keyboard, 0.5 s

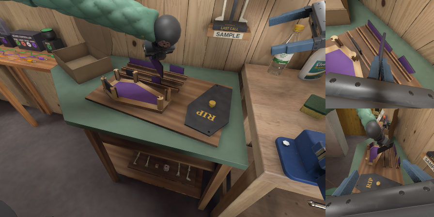R 292 138 422, -84 38 38, 28 -28 92, 110. L -39 299 642, -24 69 68, 94 0 33, 7. Camera 399, 0 69 72, 100 0 0

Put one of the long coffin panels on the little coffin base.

L> a7 s23 e20 x6
